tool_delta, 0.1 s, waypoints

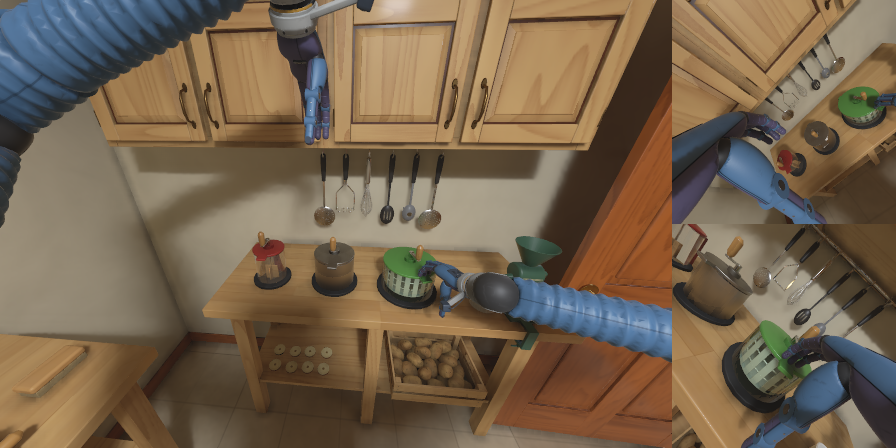R 306 508 556, -7 92 39, -17 -40 90, 116, tips 15 -27 139, 23 110 142, 6 110 143, -10 112 137. L -36 29 445, 0 100 0, -9 0 -100, 116, tips 15 27 139, 23 -111 142, 6 -111 142, -11 -112 137. Camera 632, 0 43 90, 100 0 0

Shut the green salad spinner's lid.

R499510477499500500500i499501500m500498501r500499500 L500500500500500500500
